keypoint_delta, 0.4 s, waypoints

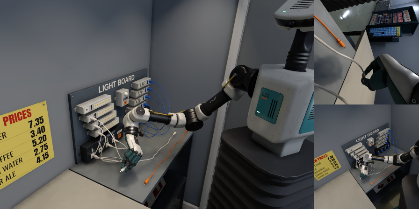R -101 599 727, -47 72 -51, 74 1 -67, 1, tips 15 35 124, 16 57 125, 7 45 63, -10 42 56, -22 41 51. Base. Camera 701, 2 38 93, 100 -6 0

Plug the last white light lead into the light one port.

R498409460463498572444500569t503525490i504477490m500500500r500500500l501499501 B500500500
